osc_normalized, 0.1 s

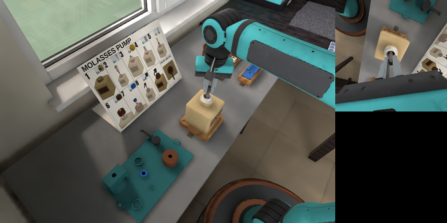R 512 -19 210, 0 0 -100, 70 71 0, 11. Camera 217 403 725, 47 -38 -79, -63 -78 0

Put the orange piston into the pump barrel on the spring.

[0.000, 0.000, 0.000, 0.000, 0.000, 0.000, 0.35]
